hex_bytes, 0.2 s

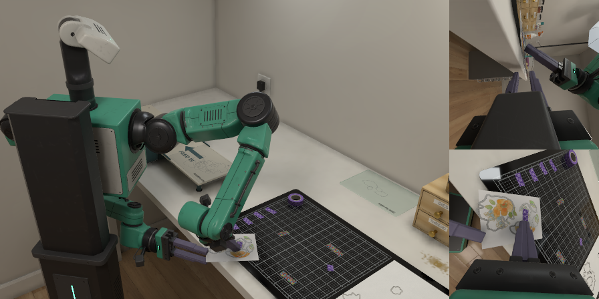R 25 818 928, 41 79 46, 91 -41 -11, 0. L -60 837 915, 92 1 -40, 1 -100 0, 22. Camera 841, 0 49 87, 100 0 0

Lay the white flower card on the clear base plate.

800800800800800800FFF7E08068928028C77FDC4D
